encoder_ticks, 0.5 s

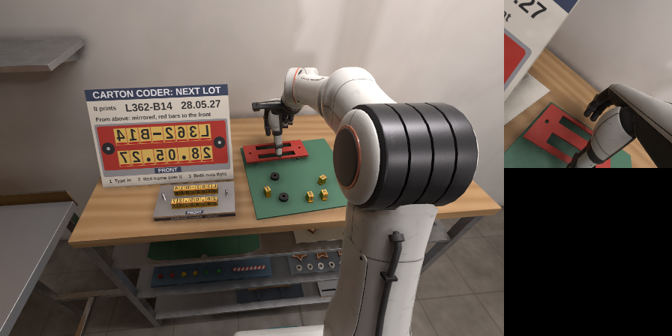R joints 1 17 94 0 36 -24, 734 28 69, 2 1 -100, 99 12 2, 99, tips 22 -13 176, 30 107 178, 6 108 178, -14 57 94, -31 56 87. Torso joints 381. Base. Camera 24 151 593, 73 -5 -68, -7 -100 0
2061,2240,3120,2053,2460,1778,99,22,-13,176,30,107,178,6,108,178,-14,57,94,-31,56,87,381,0,0,2048

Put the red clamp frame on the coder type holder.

2062,2251,3130,2064,2442,1776,99,22,-13,176,30,107,178,6,108,178,-14,57,94,-31,55,87,381,0,0,2048
